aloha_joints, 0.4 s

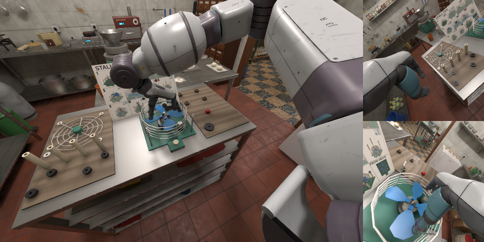R joints 146 38 -120 113 -83 106 -11, 635 -220 116, -3 1 -100, -18 -98 0, 86, tips 21 -14 151, 22 130 153, 9 54 92. L joints 90 85 -35 116 93 -74 9, 620 439 283, 1 -1 -100, -93 38 -1, 18, tips 21 -31 153, 23 -84 155, 9 -54 93. Torso joints 364. Base. Head -33 45. Camera 226 -44 496, 60 -39 -70, -54 -84 0
[1.563, 1.490, -0.610, 2.032, 1.617, -1.293, 0.156, 0.15, 0.021, -0.031, 0.153, 0.023, -0.084, 0.155, 0.009, -0.054, 0.093, 2.540, 0.656, -2.094, 1.975, -1.457, 1.847, -0.199, 0.72, 0.021, -0.014, 0.151, 0.022, 0.130, 0.153, 0.009, 0.054, 0.092, 0.364, 0.000, 0.000, 0.000, -0.576, 0.780]

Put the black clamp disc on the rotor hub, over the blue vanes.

[1.563, 1.493, -0.609, 2.033, 1.618, -1.291, 0.156, 0.15, 0.022, -0.031, 0.153, 0.023, -0.085, 0.155, 0.009, -0.054, 0.093, 2.580, 0.667, -2.095, 1.993, -1.446, 1.858, -0.231, 0.63, 0.021, -0.003, 0.153, 0.021, 0.126, 0.154, 0.009, 0.054, 0.092, 0.364, 0.000, 0.000, 0.000, -0.575, 0.780]
